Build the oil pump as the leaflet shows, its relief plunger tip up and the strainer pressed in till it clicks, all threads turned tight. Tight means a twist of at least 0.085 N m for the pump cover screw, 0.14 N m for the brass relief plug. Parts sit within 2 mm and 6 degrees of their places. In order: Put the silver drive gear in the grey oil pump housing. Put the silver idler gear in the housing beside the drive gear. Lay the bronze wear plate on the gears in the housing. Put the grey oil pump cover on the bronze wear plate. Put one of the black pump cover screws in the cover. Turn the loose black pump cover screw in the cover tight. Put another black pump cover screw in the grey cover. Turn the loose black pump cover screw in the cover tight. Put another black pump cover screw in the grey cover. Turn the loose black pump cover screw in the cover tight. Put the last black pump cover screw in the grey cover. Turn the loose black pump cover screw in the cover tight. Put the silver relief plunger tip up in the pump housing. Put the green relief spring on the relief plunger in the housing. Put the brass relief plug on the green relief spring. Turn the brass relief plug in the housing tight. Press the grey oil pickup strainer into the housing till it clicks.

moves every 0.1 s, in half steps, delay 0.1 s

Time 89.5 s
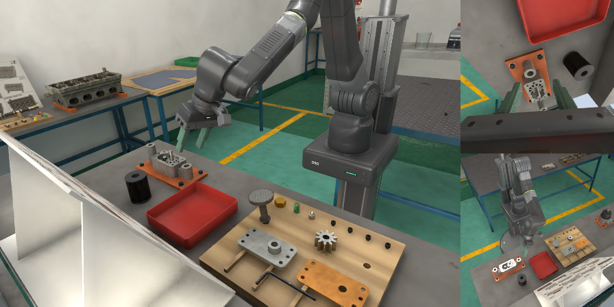C528 R468589422461592507425473440052e559489458

R573494428447520486500
R580494422449524488500
R586494417455528489500
R590496415463532487500
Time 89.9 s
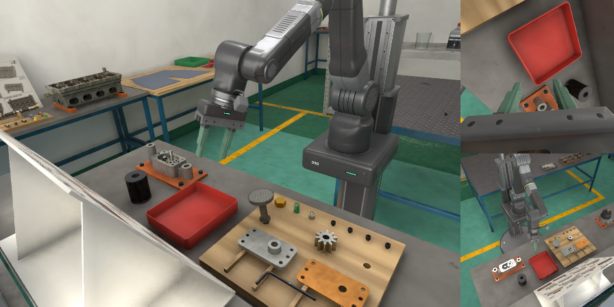C528 R482588407467593481415462463052e566485461

R592498417475534484500
R592500419482534479500
R592502421490534477500
R592502421494534472500
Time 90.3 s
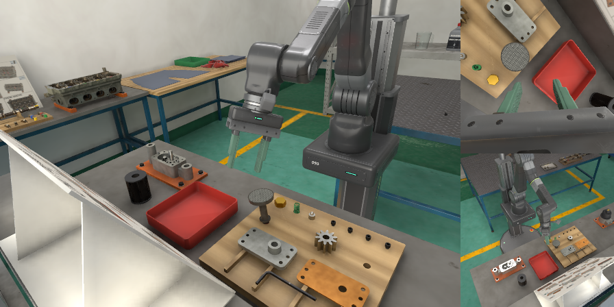C528 R502588389473592472405470493052e574484459

R594504421494534470500
R592508421492534473500
R590512421488534477500
R586516421485534481500
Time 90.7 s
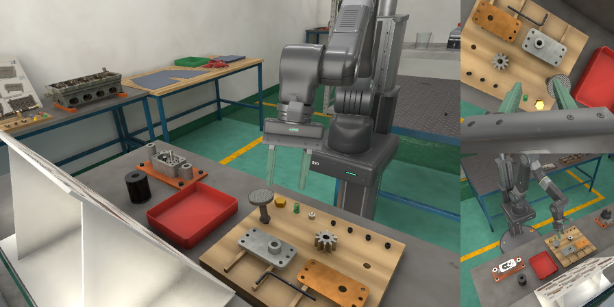C528 R524589369486595471403492522052e579486450

R573526432481528489500
R554536448482522497500
R532538470486514501500
R515538487492508503500
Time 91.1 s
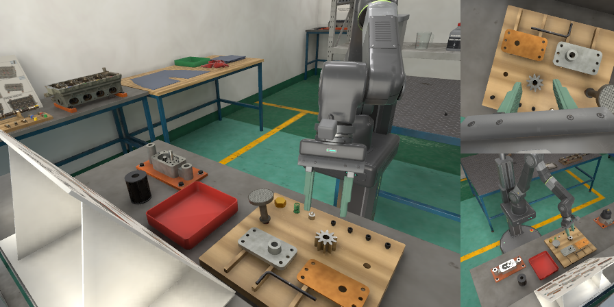C528 R537596357484591463408500539052e583488443

R504532500
R500522502
R500510502
R500502504
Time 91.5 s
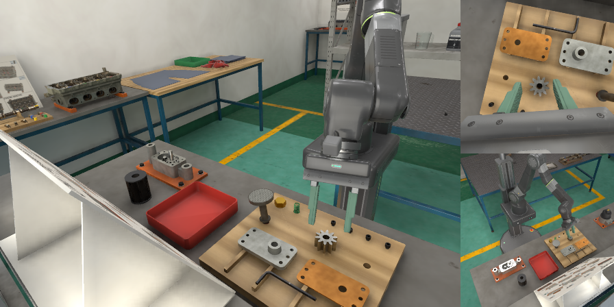C528 R537602356483591462409500540052e582490440

hold
hold
R500498502
hold
hold
R498498504
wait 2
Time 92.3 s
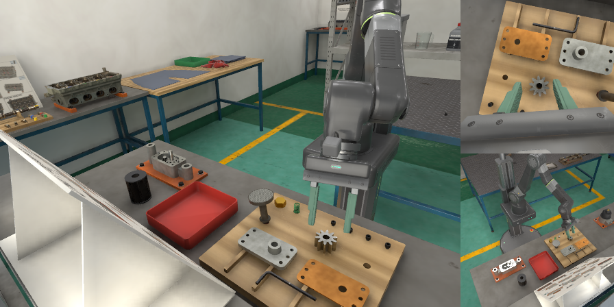C528 R537602356483591462408500540052e582490441

hold
R500508502
R498518502
R498520502
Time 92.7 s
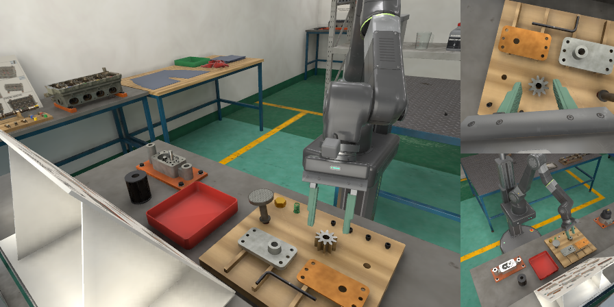C528 R537604356483591462408500540052e582490439

R500516502498498500500
R500514504
R500514504
R500512502
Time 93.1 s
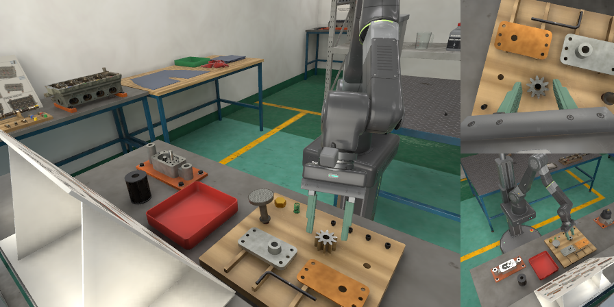C528 R537607356483590461408500539052e581491438

R500508502
R500506502
R500504502
hold
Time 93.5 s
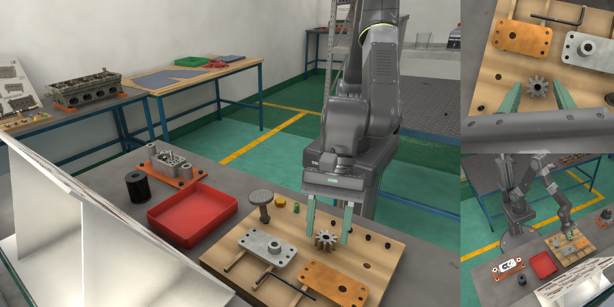C528 R537609356483590461408500539052e581492437

hold
R500498502500500500479
hold
hold
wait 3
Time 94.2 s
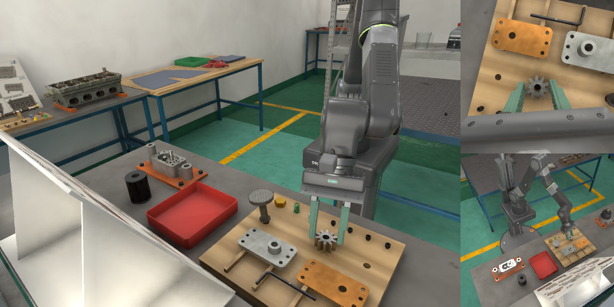C528 R536610356483591461408500540040e581492436

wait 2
R502482504
R500462504
R498442504500502500500
R491430511500506500500
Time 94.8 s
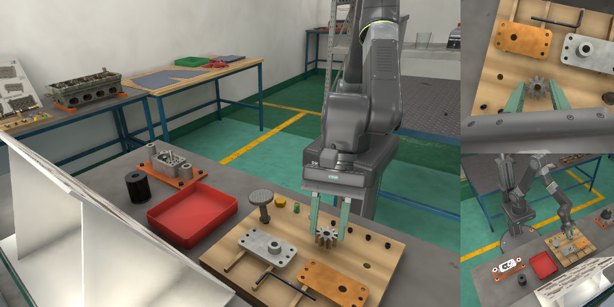C528 R536604356483591461408500540040e582490440

R468422530500514500500
R444420554500524498500
R425436572498534496500
R414458583498540496500
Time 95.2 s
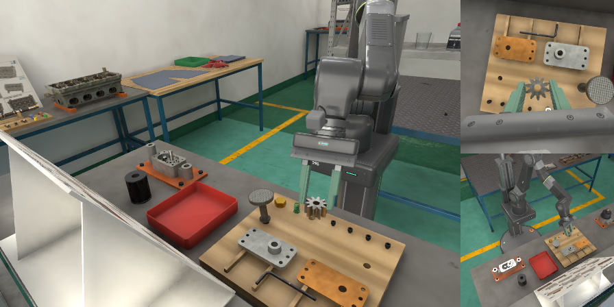C528 R528588365479591463414501552040e582484453

R408476589498540494500
R406482589496540494500
R406488589496542494500
R408492589495542492500
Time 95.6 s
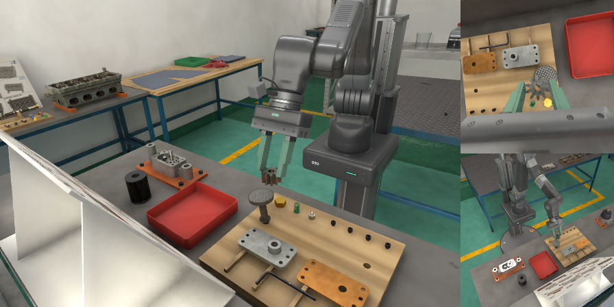C528 R508583383473591468434507575040e577482460

R408496589493542492500
R406498589494542494500
R406498589496542496500
R406500589496542498500
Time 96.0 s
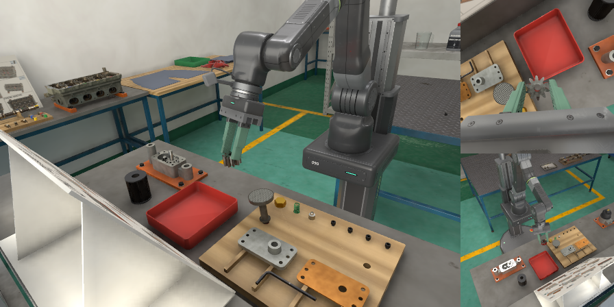C528 R490582400469591472458513590040e572483464

R409502591498544500500
R409506593500544500500
R407506591504544500500
R407510593508546501500
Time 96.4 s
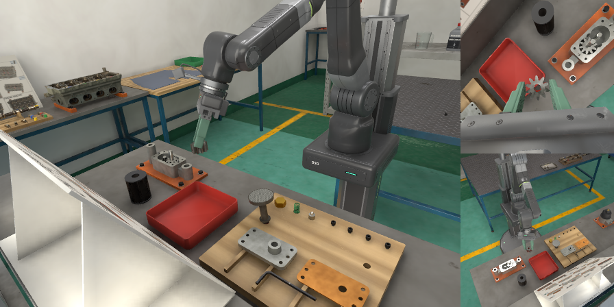C528 R467583423463591483493515599040e560486466

R409514593512546503500
R413518591514544503500
R426526580516540503500
R441532565516532503500
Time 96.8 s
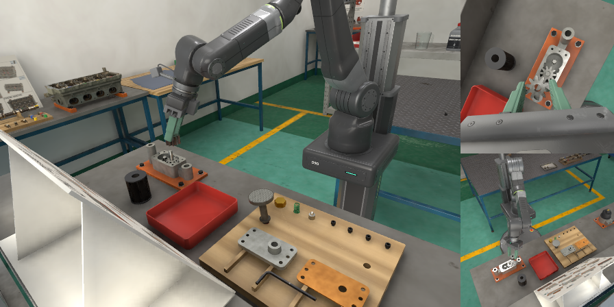C528 R447587442460592504526507596040e547493464

R465536539512520501500
R485538519506510502500
R496532506
R500522502
